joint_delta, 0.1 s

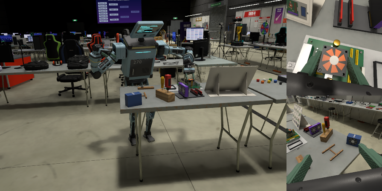R joints 16 46 70 141 -74 88 -15, 319 -388 356, 78 50 -36, 59 -79 18, 110. L joints 95 80 -87 117 -125 42 38, 523 378 94, 63 -16 -76, -24 -97 1, 59. Torso joints 425. Base. Camera 2366 -804 611, -90 32 -30, 34 94 -2

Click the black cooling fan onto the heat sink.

L491500498498486487509490 B500500500
